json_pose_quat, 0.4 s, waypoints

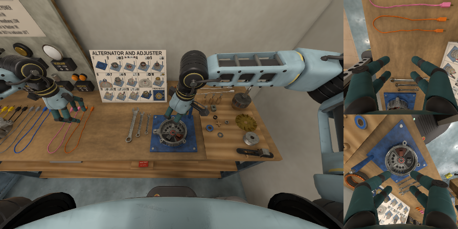R 399 -20 192, 11 13 -98, -81 59 -1, 38, tips 19 -27 131, 19 27 131, -19 27 131, -19 -27 131. L 425 417 158, 0 0 -100, 100 1 0, 44, tips 19 30 131, 19 -30 131, -19 -30 131, -19 30 131. Base. Head 0 54. Camera 126 2 579, 58 0 -81, 0 -100 0
{"right": {"position": [0.399, -0.020, 0.192], "rotation": [0.080, -0.450, 0.889, 0.035], "gripper": 0.038, "thumb": [0.019, -0.027, 0.131], "index": [0.019, 0.027, 0.131], "middle": [-0.019, 0.027, 0.131], "ring": [-0.019, -0.027, 0.131]}, "left": {"position": [0.425, 0.417, 0.158], "rotation": [0.001, 0.704, 0.710, 0.000], "gripper": 0.044, "thumb": [0.019, 0.030, 0.131], "index": [0.019, -0.030, 0.131], "middle": [-0.019, -0.030, 0.131], "ring": [-0.019, 0.030, 0.131]}, "base": [0.000, 0.000, 0.000], "head": [0.001, 0.950]}

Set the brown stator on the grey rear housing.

{"right": {"position": [0.452, -0.026, 0.259], "rotation": [0.077, -0.491, 0.868, -0.004], "index": [0.019, 0.028, 0.131]}, "left": {"position": [0.425, 0.416, 0.158]}, "head": [0.000, 0.950]}
